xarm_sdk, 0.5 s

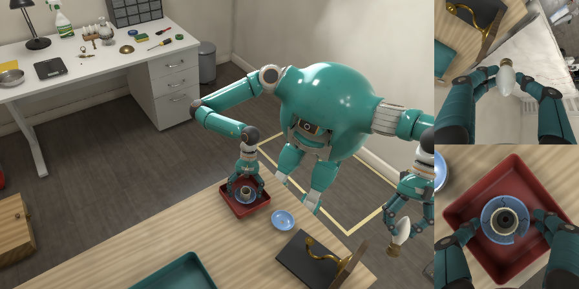R 473 -93 25, 36 22 -91, 51 -86 0, 92, tips 0 -54 146, 12 52 147, -12 58 146. L 507 369 302, 48 15 -87, -40 91 -7, 25, tips 0 22 145, 12 -20 147, -12 -21 146. Base. Camera 1078 207 968, -57 -41 -71, -59 80 1
right.set_servo_cartesian([473.4, -92.6, 25.3, -179.8, -25.1, 30.6])
right.set_gripper_position(622)
right.move_thumb(0.0, -54.2, 145.6)
right.move_index(11.5, 52.5, 146.8)
right.move_middle(-11.5, 57.9, 146.2)
left.set_servo_cartesian([506.9, 369.1, 301.7, -175.6, 29.8, -154.1])
left.set_gripper_position(170)
left.move_thumb(0.0, 21.8, 145.5)
left.move_index(11.5, -20.3, 146.9)
left.move_middle(-11.5, -20.7, 146.3)
base.move(0.0, 0.0, 0.0)

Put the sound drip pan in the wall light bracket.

right.set_servo_cartesian([475.2, -72.1, 97.9, -179.6, -25.3, 31.4])
right.set_gripper_position(605)
right.move_index(11.5, 52.9, 146.8)
right.move_middle(-11.5, 51.9, 147.2)
left.set_servo_cartesian([507.0, 369.0, 301.9, -175.6, 29.8, -154.1])
left.set_gripper_position(71)
left.move_thumb(0.0, 5.8, 139.5)
left.move_index(11.5, -7.3, 141.9)
left.move_middle(-11.5, -9.3, 142.7)
base.move(-0.1, -0.1, 0.0)
